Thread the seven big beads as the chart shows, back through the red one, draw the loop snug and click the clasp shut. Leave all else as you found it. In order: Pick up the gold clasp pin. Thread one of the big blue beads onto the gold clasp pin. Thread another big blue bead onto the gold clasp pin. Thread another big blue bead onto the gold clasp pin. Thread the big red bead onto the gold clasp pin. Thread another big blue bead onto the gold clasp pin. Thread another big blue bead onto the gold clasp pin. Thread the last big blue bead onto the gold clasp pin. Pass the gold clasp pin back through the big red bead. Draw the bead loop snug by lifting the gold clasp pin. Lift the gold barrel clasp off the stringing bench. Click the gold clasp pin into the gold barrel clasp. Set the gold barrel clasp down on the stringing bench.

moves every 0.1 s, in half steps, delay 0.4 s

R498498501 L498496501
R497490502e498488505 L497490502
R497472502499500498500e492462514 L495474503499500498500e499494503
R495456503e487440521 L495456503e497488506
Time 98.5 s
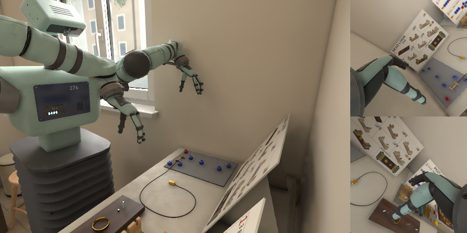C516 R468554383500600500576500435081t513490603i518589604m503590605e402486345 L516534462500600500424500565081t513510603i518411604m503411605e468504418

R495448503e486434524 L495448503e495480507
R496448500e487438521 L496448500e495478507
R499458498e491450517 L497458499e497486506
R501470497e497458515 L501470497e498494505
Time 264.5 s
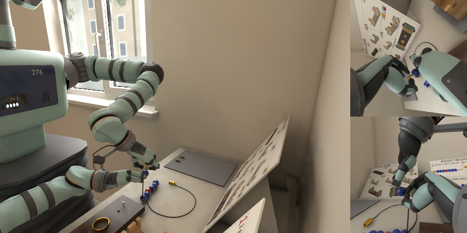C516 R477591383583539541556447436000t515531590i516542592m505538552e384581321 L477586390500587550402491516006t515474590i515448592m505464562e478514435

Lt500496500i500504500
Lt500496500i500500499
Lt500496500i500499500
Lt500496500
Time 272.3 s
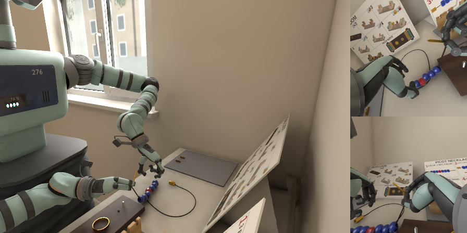C516 R470591375582539541557447437000t515531590i516542592m505538552e377580313 L479602399490597477405498532018t514482591i514439592m506464562e467533487

hold
hold
hold
L499496498
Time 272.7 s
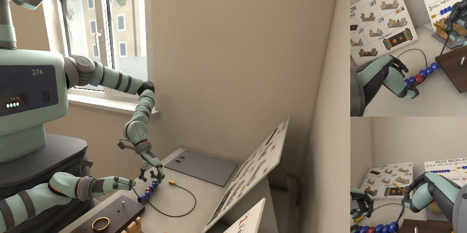C516 R470591375582539541557447437000t515531590i516542592m505538552e377580313 L478606399488593466406500534018t514482591i514439592m506464562e464535490

hold
hold
hold
L493514488t500498499i500502499
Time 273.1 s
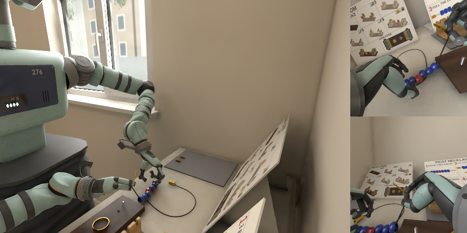C516 R470591375582539541557447437000t515531590i516542592m505538552e377580313 L478606399488593466406500534018t514482591i514439592m506464562e464535490

L490532478t501495498i501505498m500500499
L491534480t500498500i500502500m500500501e502528476
L492526486500500500500t500495499i500504499m500500499
L496512493t500501501i500499501m500500501
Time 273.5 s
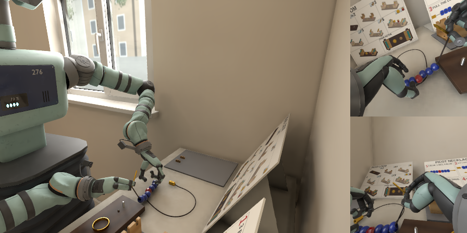C516 R470591375582539541557447437000t515531590i516542592m505538552e377580313 L478607399488593466406500534018t514482591i514439592m506464562e464535490

L496508500
hold
Lm499500504
Lm499500505
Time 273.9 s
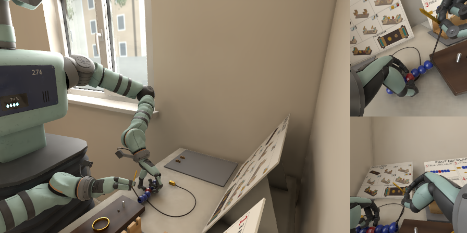C516 R470591375582539541557447437000t515531590i516542592m505538552e377580313 L477613395488593465406500534011t514478590i514443591m506464559e464541486

hold
L496506500m500499505
Lm500499505
L497504499510498497500m500499506
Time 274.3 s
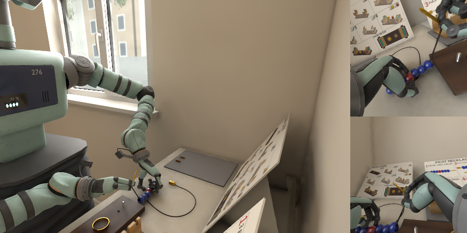C516 R470591375582539541557447437000t515531590i516542592m505538552e377580313 L477613395488593466406500534014t514480590i514442591m505464559e464541486

L497500499520498495500
L498502497522498495500m500499506
L498504497519498494500m500499505
L497504499513498495500
